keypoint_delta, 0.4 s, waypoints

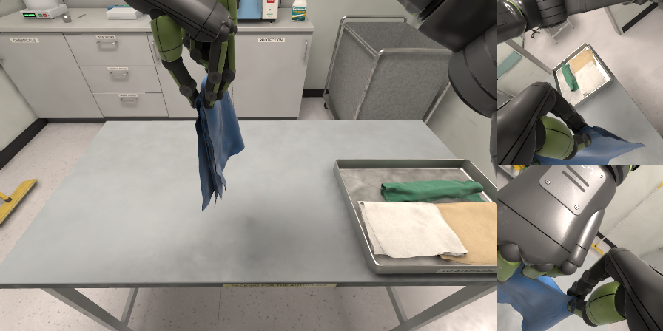R -58 145 379, -2 100 1, -100 -2 0, 0, tips 15 35 125, 23 49 125, 7 51 127, -10 43 56, -22 42 51. L -55 150 275, 1 100 0, -100 1 0, 0, tips 13 -36 125, 17 -51 125, 6 -50 126, -10 -43 56, -22 -42 51. Base. Head 0 44. Camera 1343, 0 70 72, 100 0 0

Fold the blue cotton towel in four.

R500465499500500501500500501t504533485i495485493m497484491r500500500l501499500 L500465499501500501501500501t506468485i502515493m499515491r500500500l501501501 B500500500
